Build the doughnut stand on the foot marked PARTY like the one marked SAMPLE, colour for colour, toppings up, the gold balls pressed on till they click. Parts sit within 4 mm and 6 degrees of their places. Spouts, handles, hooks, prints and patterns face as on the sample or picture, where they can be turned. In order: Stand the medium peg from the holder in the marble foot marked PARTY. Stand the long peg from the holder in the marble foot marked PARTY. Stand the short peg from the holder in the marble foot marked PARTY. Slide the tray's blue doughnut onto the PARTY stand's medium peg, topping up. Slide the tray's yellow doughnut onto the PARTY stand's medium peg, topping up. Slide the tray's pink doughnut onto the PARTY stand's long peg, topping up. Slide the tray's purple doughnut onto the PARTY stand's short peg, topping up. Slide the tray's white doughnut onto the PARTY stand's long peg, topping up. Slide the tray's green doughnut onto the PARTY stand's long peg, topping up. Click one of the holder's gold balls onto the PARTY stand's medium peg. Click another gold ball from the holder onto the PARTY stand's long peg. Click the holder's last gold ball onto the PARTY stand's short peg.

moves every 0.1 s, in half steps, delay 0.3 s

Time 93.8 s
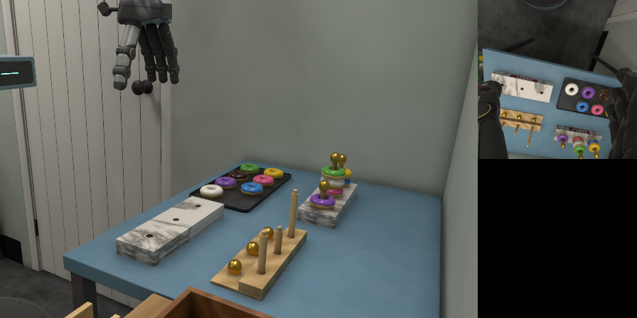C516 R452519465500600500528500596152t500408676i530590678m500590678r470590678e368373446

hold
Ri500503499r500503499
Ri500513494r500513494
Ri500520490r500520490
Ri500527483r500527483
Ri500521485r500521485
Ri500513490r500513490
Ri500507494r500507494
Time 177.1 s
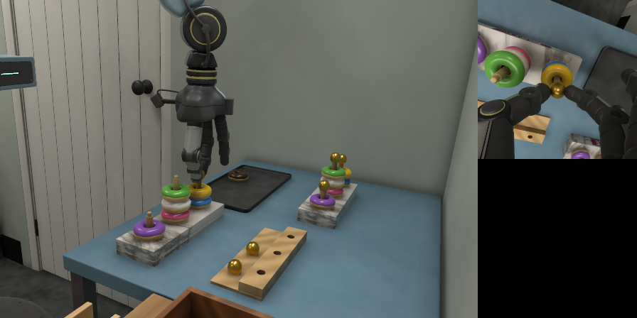C516 R487562440500600502520498598019t500478674i530595676m500520678r470595676e410408425

R500490500t500492501i500516492m500507501r500516492
R500478500t500492501i500520489m500507501r500520489
R506466490t500496501i500516490m500504501r500516490e483488490
R515460479i500513490r500514490
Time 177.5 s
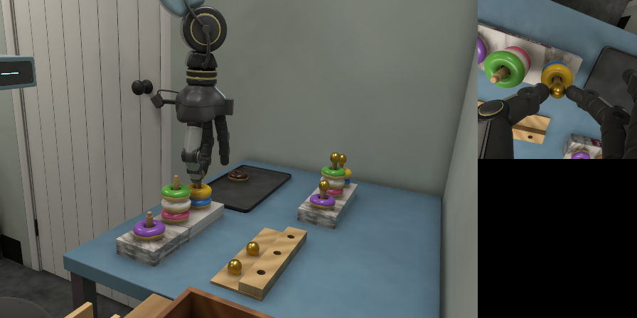C516 R487563441500600502520498598024t500476674i530598674m500523677r470598674e410408425

R534478458i500510492r500510492
R549506435
R560532422r500502498
R561542419i500501499r500504497
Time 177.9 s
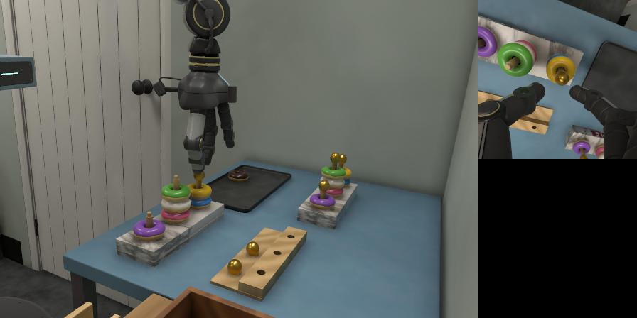C516 R489555437501600502519498598035t500470675i530619661m500528678r470621661e407406424

R560544422
R558546422r500502498
R555548427
R551548435
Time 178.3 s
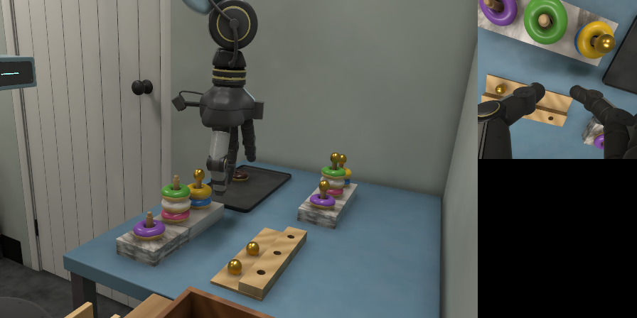C516 R502562421500600502520498598035t500470675i530624658m500528678r470623658e412417415

R537542453
R520534474
R508518490
R502506499
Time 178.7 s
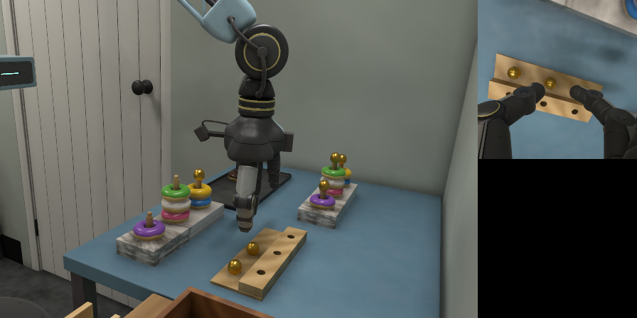C516 R513572406499600502520498598035t500470675i530624657m500528678r470625657e419433408

hold
hold
hold
R500508500
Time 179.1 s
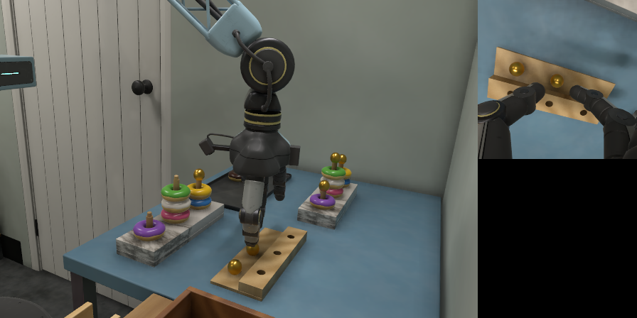C516 R515575404500600502520498598035t500470675i530624657m500528678r470625657e421438407

R499516498
R498528499
R498532501t500501500m500498500
R500528500t500504500m500495500
R500518500t500508500m500492500
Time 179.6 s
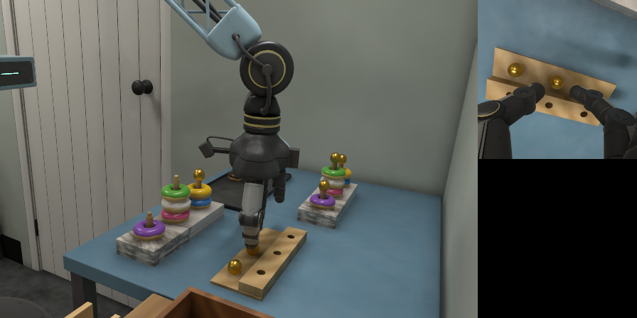C516 R515577404500600502520498598035t500470675i530624657m500528678r470625657e422439407

R500508500t500510500m500490500
R500502500t500511500m500490500
Rt500503499i500499501m500493498r500498501
Rt500509496i500493506m500483492r500494505
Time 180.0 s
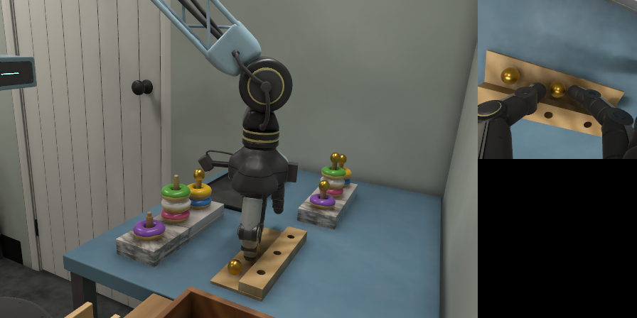C516 R515583404500600502520498598027t500474675i530624657m500524678r470625657e423443407

R500498500t500515493m500473487r500493506
R500486500t500517492i500492506m500474487r500492506
R498470501t500519492i500492506m500472487r500492506
R491446505t500518493i500492506r500492506
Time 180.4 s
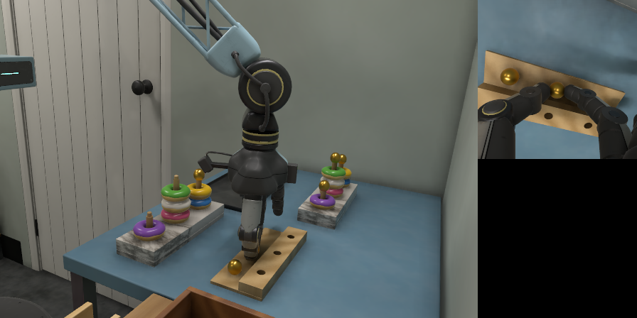C516 R515583403500600502520498598017t500478676i530622659m500518678r470622659e423443407

R480426511i500492505r500492505
R460416519i500492505r500492505
R441418528i500492505r500492505
R431426535i500492505r500492505
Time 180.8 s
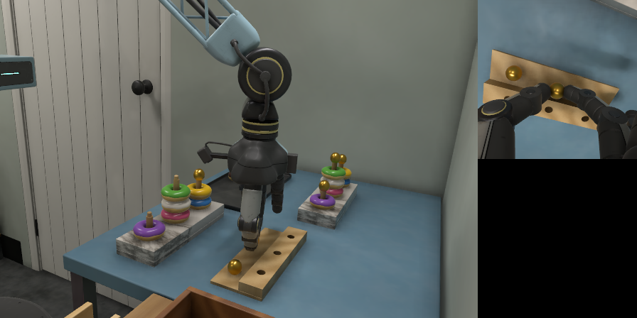C516 R514577404501600502520498598016t500479675i530612667m500518678r470612666e421438407

R424436541i500493503r500492504
R416446541
R414450542i500497501r500496502e440426514
R418456541i500497502r500497501
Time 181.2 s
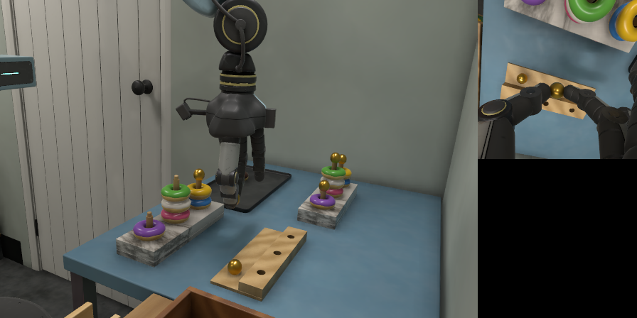C516 R503560410501600501520498598016t500479675i530602673m500518678r470603673e411419410

R427466536
R447488527
R469504517
R488508507
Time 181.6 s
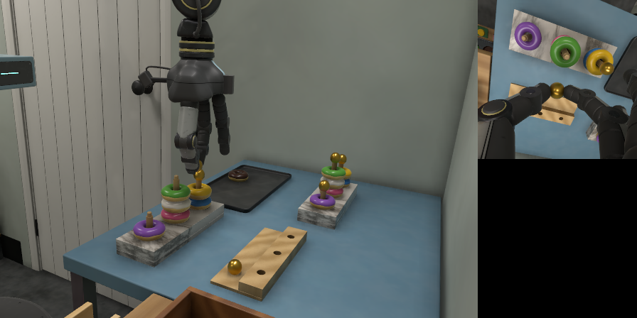C516 R485549418501600501519499598016t500479675i530597675m500518678r470596676e398402414

hold
hold
hold
hold
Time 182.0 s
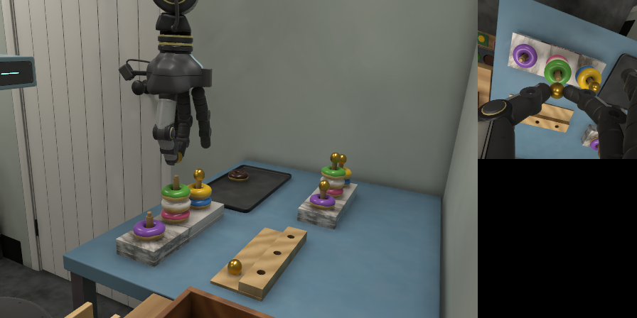C516 R477548422501600501519499598016t500479675i530595677m500518678r470595676e394398417

R502510499
R502522501
R502530501
R501528502
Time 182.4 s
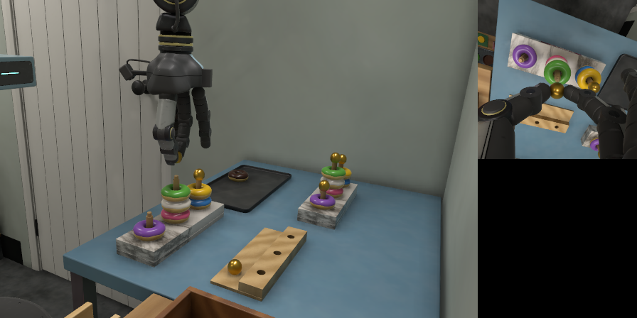C516 R477548423500600502519498598016t500479675i530595677m500518678r470595676e394398416

R500522500
R500516500
R500514500
R498512501
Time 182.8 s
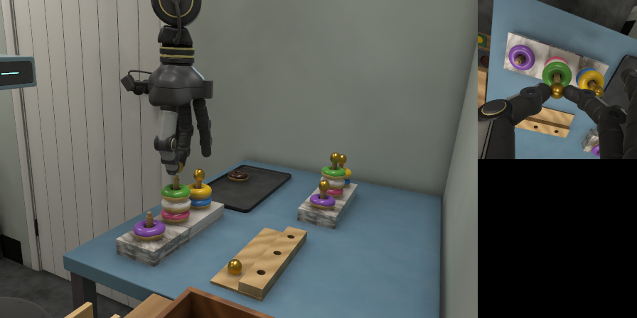C516 R478553423500600502520498598016t500479675i530595677m500518678r470595676e397401416

hold
hold
hold
R500506500t500522491i500501499m500467484r500501500
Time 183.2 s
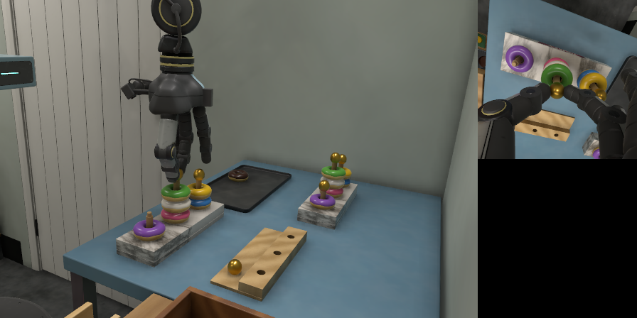C516 R478556423500600502519498598016t500479675i530595677m500518677r470595676e399402415

R500510500t500532484m500453471
R499516498t500533483m500451469
R499520498t500533482i500499500m500451468
R498524499t500532483i500499500r500499500
R498526501
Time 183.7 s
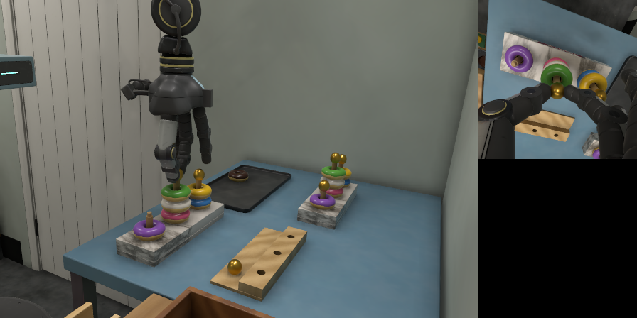C516 R478557423501600502519498598015t500480675i530596676m500518677r470596676e399403415

hold
R498524499
hold
hold
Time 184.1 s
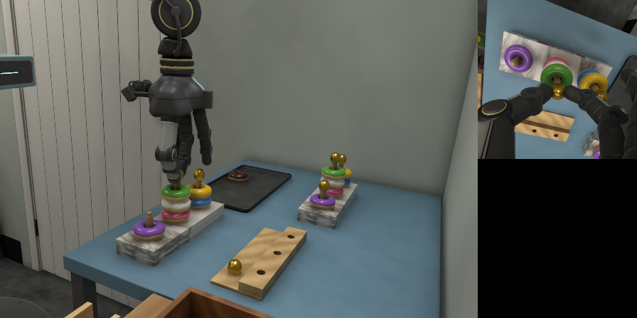C516 R478557423501600502519498598014t500481674i530595676m500519677r470595676e400403415

R496512499t500524489m500460479
R496500499t500508497m500485495
R498500501t500500499m500499500
Rt500500499m500501500
hold
